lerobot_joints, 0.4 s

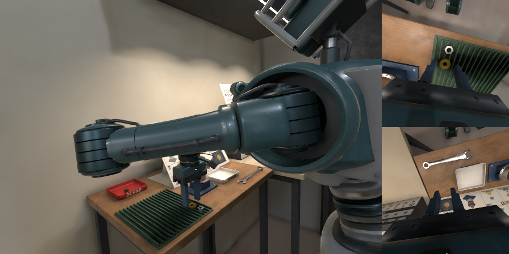R joints 103 57 -90 113 101 -98 56, 408 -242 1070, 0 -1 -100, -1 100 -1, 26. L joints 82 44 -94 121 79 -85 79, 366 143 914, 0 0 -100, -1 100 0, 44. Torso joints 416. Base. Camera -59 558 1227, 70 -71 -13, -72 -70 -6
{"right_j1.pos": 103.3, "right_j2.pos": 57.0, "right_j3.pos": -89.6, "right_j4.pos": 113.1, "right_j5.pos": 101.2, "right_j6.pos": -98.4, "right_j7.pos": 56.1, "right_grip.pos": 24, "left_j1.pos": 81.5, "left_j2.pos": 44.0, "left_j3.pos": -94.3, "left_j4.pos": 121.3, "left_j5.pos": 79.2, "left_j6.pos": -84.5, "left_j7.pos": 78.9, "left_grip.pos": 40, "t1.pos": 416.0, "forward.pos": 0.0, "left.pos": 0.0, "turn_left.pos": 0.0}

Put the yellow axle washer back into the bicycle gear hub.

{"right_j1.pos": 103.4, "right_j2.pos": 57.0, "right_j3.pos": -89.6, "right_j4.pos": 113.1, "right_j5.pos": 101.2, "right_j6.pos": -98.4, "right_j7.pos": 56.1, "right_grip.pos": 24, "left_j1.pos": 81.2, "left_j2.pos": 43.9, "left_j3.pos": -94.5, "left_j4.pos": 121.1, "left_j5.pos": 78.8, "left_j6.pos": -84.3, "left_j7.pos": 78.9, "left_grip.pos": 40, "t1.pos": 416.0, "forward.pos": -0.1, "left.pos": 0.1, "turn_left.pos": 0.0}
